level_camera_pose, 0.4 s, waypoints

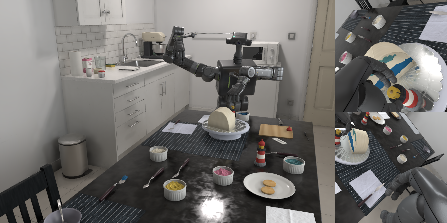R 88 269 1999, 0 100 0, 3 0 -100, 27, tips 15 26 125, 24 68 125, 6 68 125, -10 40 66, -21 39 59. L 383 498 1718, 0 100 0, 77 0 63, 33, tips 15 -23 124, 24 -70 126, 6 -71 126, -10 -40 64, -22 -39 59. Base. Camera 664, 0 29 96, 100 2 0
R522567750500600500503500400027t500500500i500500500m500500500r500500500l500500500 L596625679500600500577500563033t500500500i500500500m500500500r500500500l500500500 B500500500

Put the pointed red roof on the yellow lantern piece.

Rt500499500m500499500r500500499l500500499 L596621679500600500577500563033r500500502
